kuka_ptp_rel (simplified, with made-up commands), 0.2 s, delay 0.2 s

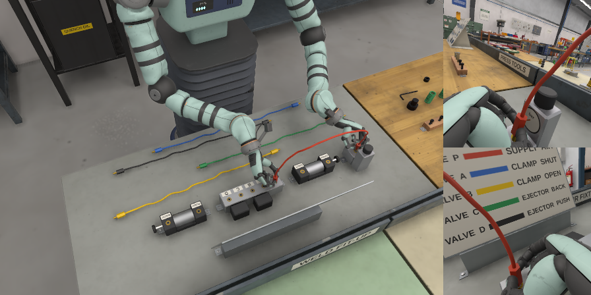R joints 31 4 -39 72 -22 -52 148, 579 8 54, 57 61 -55, 72 -69 -3, 2, tips 16 28 90, 15 49 92, 5 38 53. L joints 19 27 -27 86 -15 -67 166, 573 303 56, 81 -19 -55, -24 -97 -2, 2, tips 16 -28 90, 15 -48 91, 5 -38 53. Torso joints 245. Base. Camera 1046 -336 969, -57 20 -80, 37 93 -2

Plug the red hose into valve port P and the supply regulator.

R: PTP_REL {A1 0.14, A2 -0.31, A3 -0.22, A4 -1.38, A5 -1.12, A6 0.80, A7 0.98}
R: GRIP(0.1)
L: PTP_REL {A1 -0.58, A2 -1.28, A3 1.23, A4 -0.60, A5 -1.49, A6 1.28, A7 -1.07}
L: GRIP(0.0)
